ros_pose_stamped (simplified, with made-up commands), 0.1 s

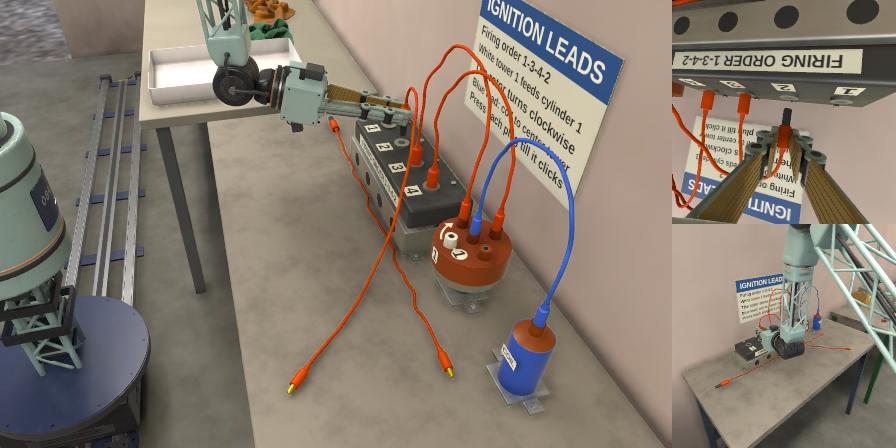R 924 -201 185, 94 -26 -22, 27 96 0, 19. Camera 539 -1132 712, 20 74 -64, 97 -26 0
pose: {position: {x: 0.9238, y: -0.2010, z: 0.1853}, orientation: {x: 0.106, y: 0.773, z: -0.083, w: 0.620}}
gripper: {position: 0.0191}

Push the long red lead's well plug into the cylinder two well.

pose: {position: {x: 0.9235, y: -0.2009, z: 0.1748}, orientation: {x: 0.106, y: 0.772, z: -0.084, w: 0.621}}
gripper: {position: 0.0002}
